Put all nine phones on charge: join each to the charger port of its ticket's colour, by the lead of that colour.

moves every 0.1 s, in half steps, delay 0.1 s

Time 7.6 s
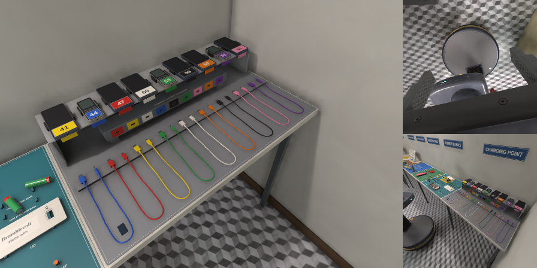C546 R492573232500600499597500475110e447503162

hold
B501499501
B503495504
B507490509
B511485513
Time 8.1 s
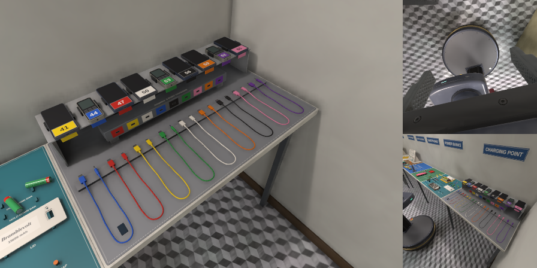C546 R493573233500600499597500476110e448503162

B515481517
R503500500 B517477520
B520473524
B524468529
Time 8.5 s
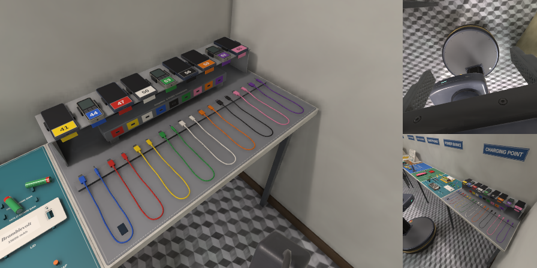C546 R498573240500600499598500481110e456503166

B528464532
B531460536
B533458539
B535455541
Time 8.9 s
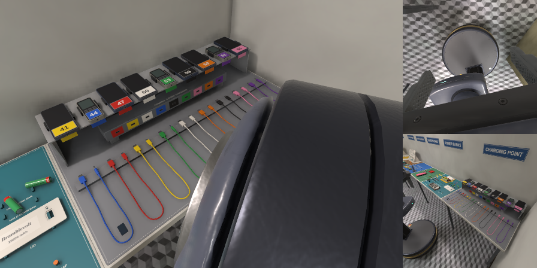C546 R506573252500600499599500490110e472503175

B537453542
B539450545
B542447549
B543445550
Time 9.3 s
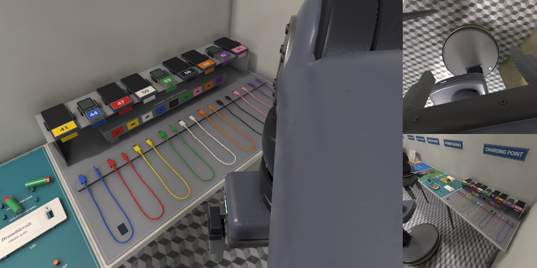C546 R517573273500600499600500505110e492503190

B544444551
B544444551
B545444552
B545443552
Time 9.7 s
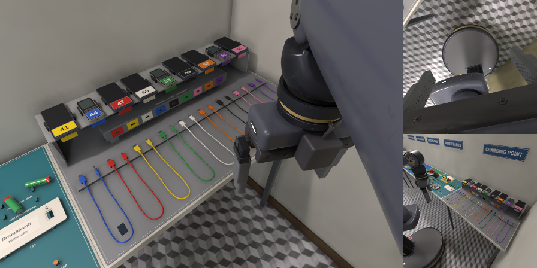C546 R524573297500600499598500520110e513503211

B546442552
B544444551
B543446550
B542447549
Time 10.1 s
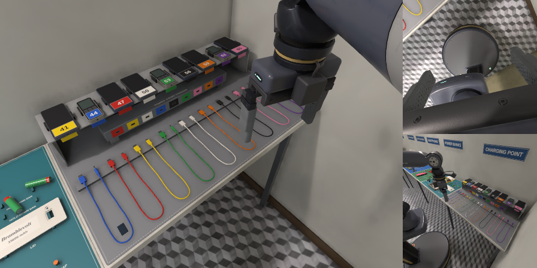C546 R528573322500600499593500536110e530503235

B542447548
B540449546
B538451544
B535456540
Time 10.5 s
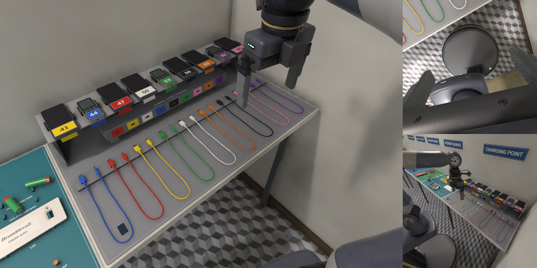C546 R528573345500600499587500549110e543503260

B533458539
B529462535
B527464532
B524468528
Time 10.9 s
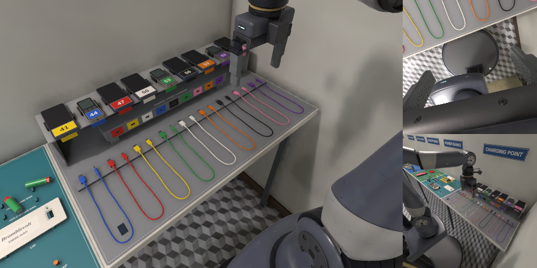C546 R526573363500600499581500558110e550503281

B520473524
B517477520
B514481517
B510486513
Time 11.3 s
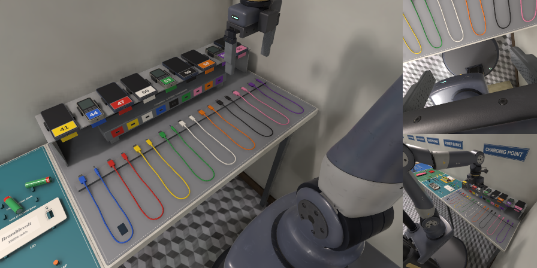C546 R523573374500600499577500564110e554503295

B507491508
B504495504
hold
hold
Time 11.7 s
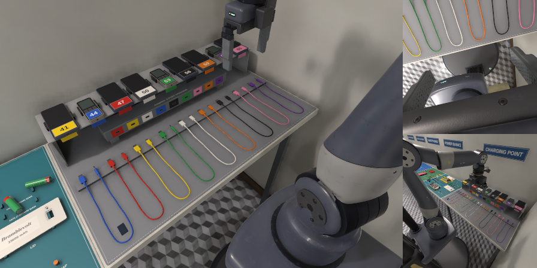C546 R522573378500600499575500566110e555503300

hold
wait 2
R500502500
R500512500e500512500
R502524499e500526500
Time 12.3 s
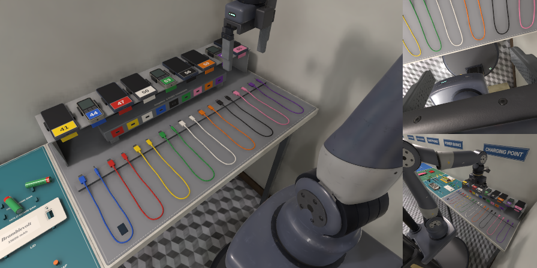C546 R522573377500600499575500566110e555503300

R502532499e500536500
R501540502e500540500
R501550502e500542503
R500552500e498542501
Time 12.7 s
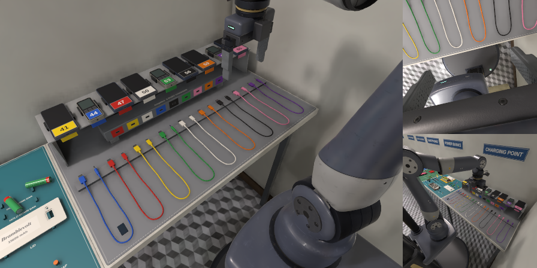C546 R522581377500600499575500566110e555510300

R500546500e500542500
R500540500e500540500
R500536500e500540500
R500538500e500540500
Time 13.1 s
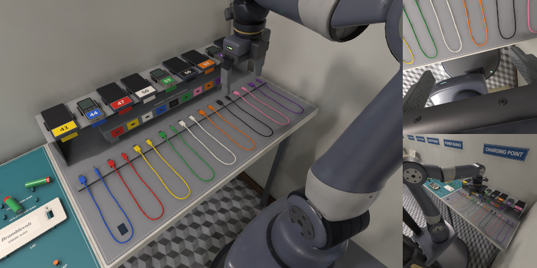C546 R522591377500600499575500566110e555519300

R503540500e500540500
R503542500e500540500
R500538500e500540500
R500536500e500540500
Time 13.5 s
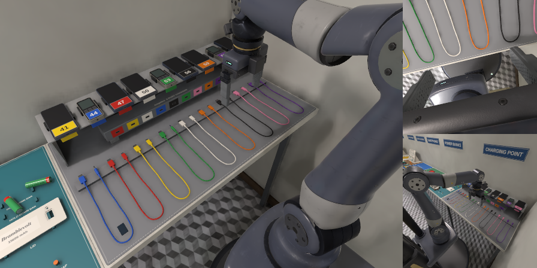C546 R522600377500600499575500566110e555528300

R500538500e500540500
R500538500e500540500
R500538500e500540500
R502540499e500540500
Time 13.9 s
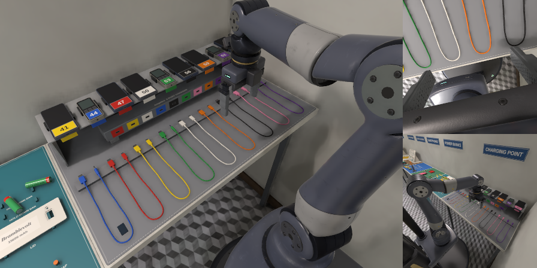C546 R522608377500600499575500566110e555537300

R502540499e500540500
R501536502e500540500
R501530502e500540500
R500522500e502534499
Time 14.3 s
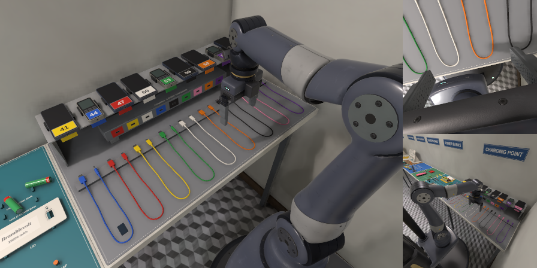C546 R522617377500600499575500566110e555546300

hold
R502502499
hold
hold
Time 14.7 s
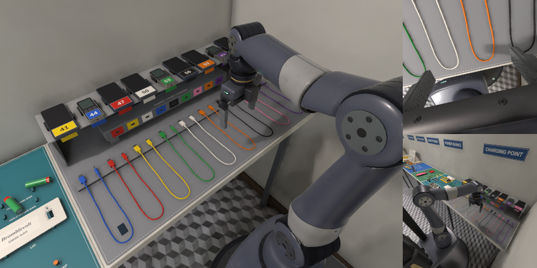C546 R522620377500600499575500566110e555550300

hold
R477506509510500507460
R451510517519502516460
R431516524521502519460
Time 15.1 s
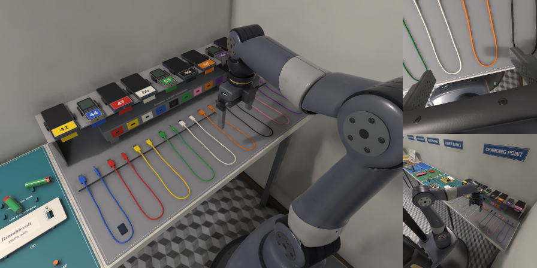C546 R518621379496600504575500566104e555550300

R417520532524502520460
R409522535524502520460
R408520533524502520460
R418520529524502520460
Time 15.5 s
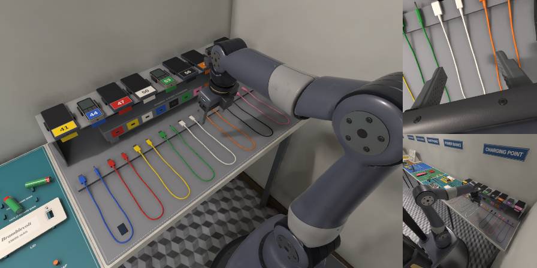C546 R503625384484597519576500564072e554550301

R432516526524500520462
R449510519524500520500
R465506513521502519500
R482502505514502512500
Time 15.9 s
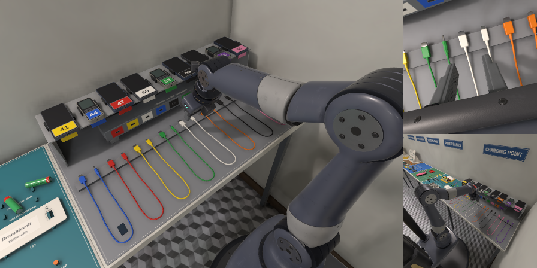C546 R486629390470588538577500564032e552550303

hold
hold
R501500502
R500502503
R488516511
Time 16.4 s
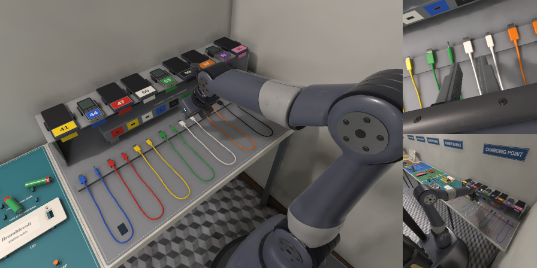C546 R485629390467585541578500563025e553550302

R478528521
R474532526
R478526521
R486516512
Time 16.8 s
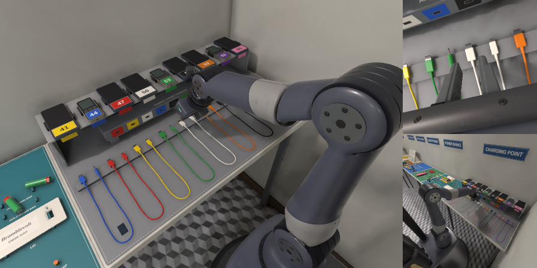C546 R481634394467585541578500563025e549551308

hold
hold
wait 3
R503498500
hold
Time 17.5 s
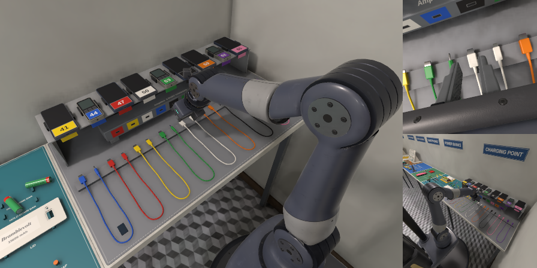C546 R479636395467585541578500563025e547551310

hold
hold
R498522504
R496542508497500500500
R497544510
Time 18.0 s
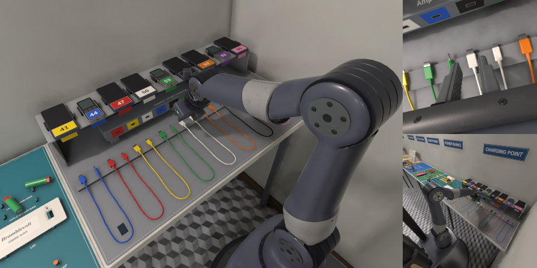C546 R479638396467585541578500563025e546551311

R497536507497500500500
R498522504
R498510501
R500504500
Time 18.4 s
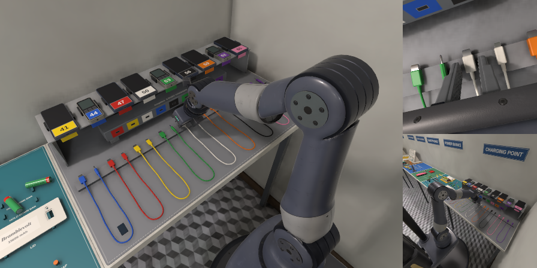C546 R478645397467586539578501563025e543552316

hold
R502500499500500500475
hold
hold
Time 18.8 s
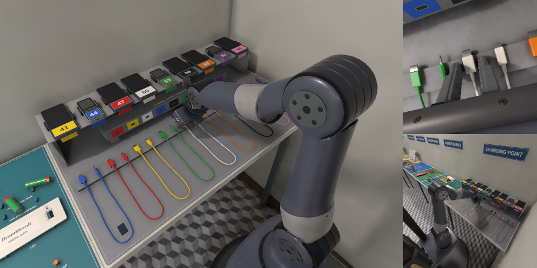C546 R478646398467586540578501563021e542553316

hold
hold
hold
R496484498
R489468495
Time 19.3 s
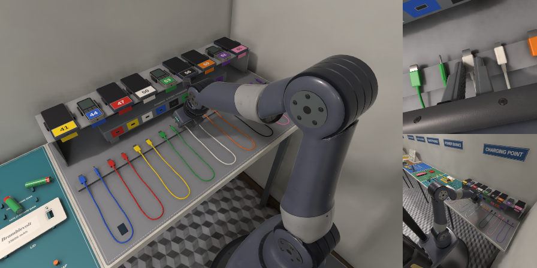C546 R478646397467586539578501563015e542552316

R471466491
R452476487
R433484481
R422484479501500502500
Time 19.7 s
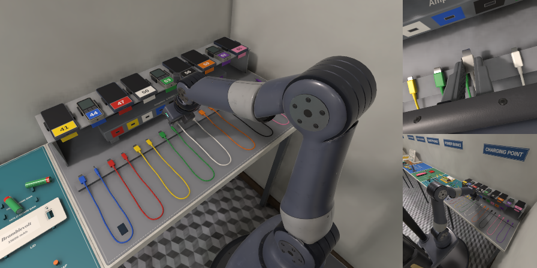C546 R470640395468586539578500563015e542552315

R427486483
R440490491
R460498502
R475500510
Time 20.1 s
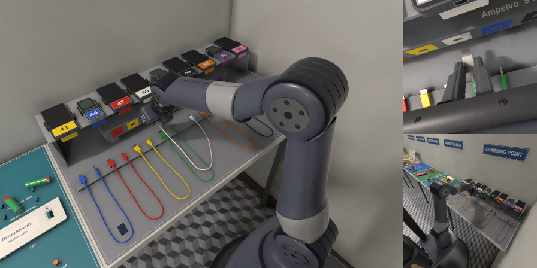C546 R455637392467586540578500563015e535554317

R490500510
hold
hold
hold
R498500501
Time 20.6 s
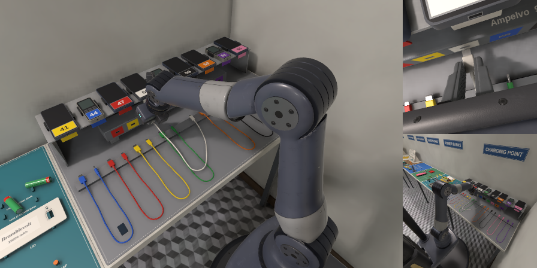C546 R452638393467586540578501563015e532555319

R498500504
R496498505
R497498507
R494498509503498500500
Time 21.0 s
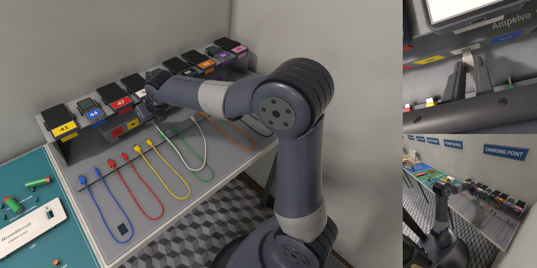C546 R451638394467586540578501563015e531556320

R491498511
R493498510501500502500
hold
hold
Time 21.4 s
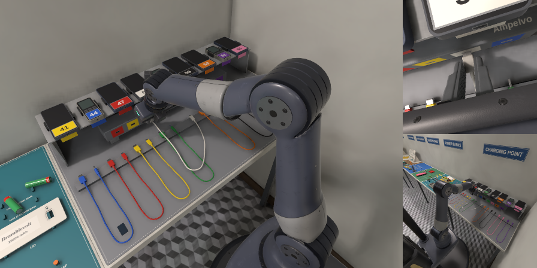C546 R451638395468586539577500563015e530556321

R489502515
R485502520
R485504520
R492502513
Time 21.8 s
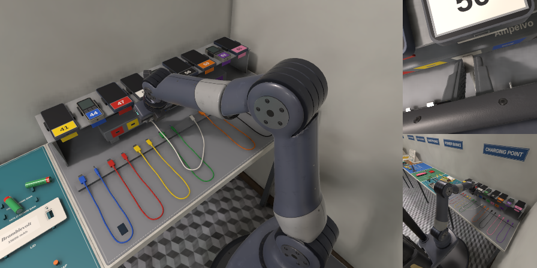C546 R450638396468586539577500563015e530557321

R496500505
R503500498
R505498497
R505498497
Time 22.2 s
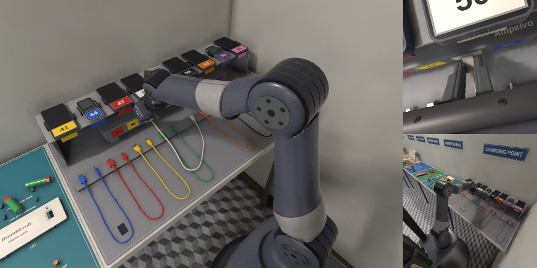C546 R450638396467585540577500563015e530556321

hold
hold
R505498497500500500510
R505498497500500500508
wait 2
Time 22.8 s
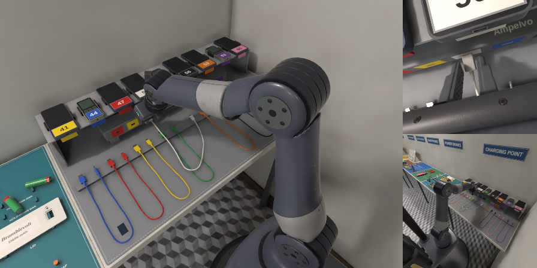C546 R450638395467585541578500563023e531556320

R506492498
R515476494
R535472497500502500497
R558482506499506498500
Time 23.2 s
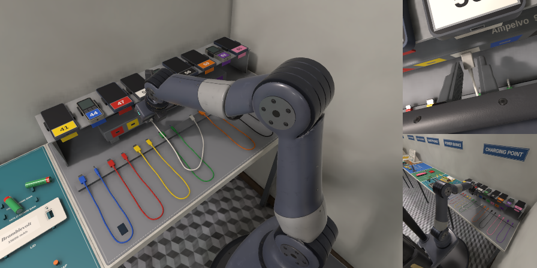C546 R452636395467585540577500563023e532555319

R581496514499508498500
R597504520500508500500
R599508523500508500500
R593508520500510500500
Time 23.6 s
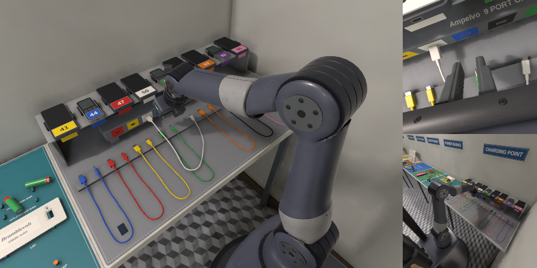C546 R468634398469585542581500559020e541553315

R579506518500510500500
R562506515499510498500
R541504510
hold
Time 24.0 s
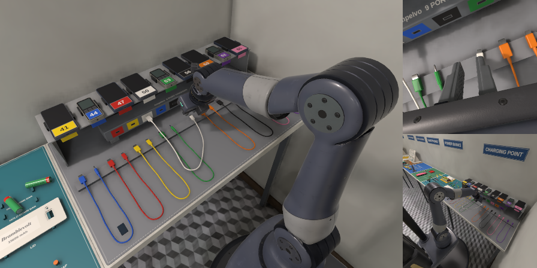C546 R485636402472586543585501553020e547551312

R503500500502502499500
hold
R502500499500500500500
hold
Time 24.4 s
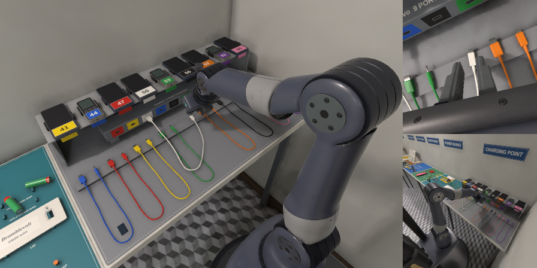C546 R488636402473586544585500552020e547551312

hold
R496520505500506500500
R495540511498510501500
R495544511497510500500
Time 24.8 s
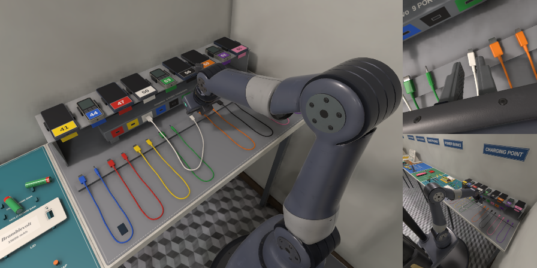C546 R487637403474586545586500551020e546551313

R497532510500508500500
R499522506
R501512502
hold
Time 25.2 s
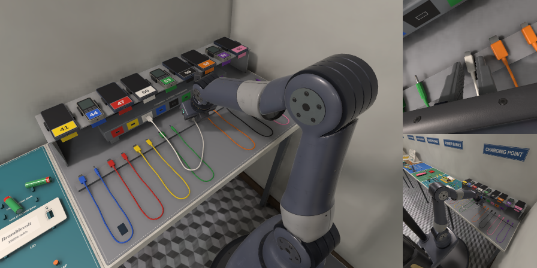C546 R486645405476586545589500546020e543553317

hold
R500500500500500500480
hold
hold
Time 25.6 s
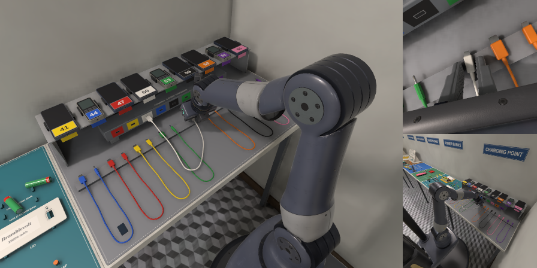C546 R486646405476586545589500546020e543553318

hold
hold
hold
R499480498
R493460493
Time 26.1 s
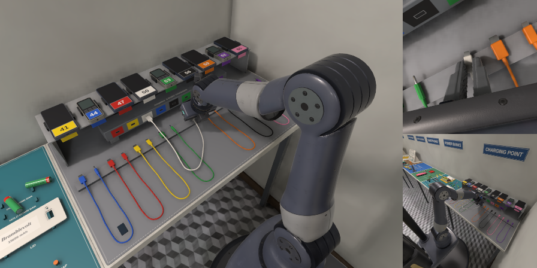C546 R486646405476586545589500546011e543553318

R474448487500494500500
R451444483500490500500
R437440481500488500500
R431438478498488501500
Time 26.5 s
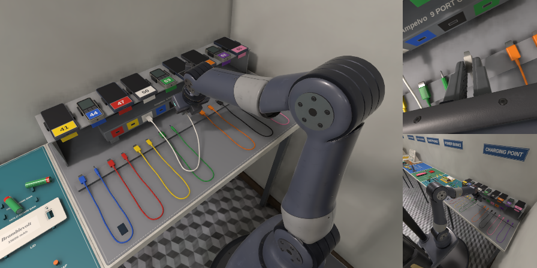C546 R478634402474586544586500550011e544552314

R431440478498488501500
R433444479501488502500
R444454483501488502500
R454464491501488502500
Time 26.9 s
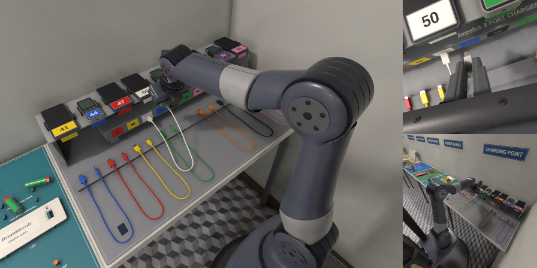C546 R463621397470586542582500558011e541552314

R465480503500490500500
R478494511500494500500
R487498509
R498500504
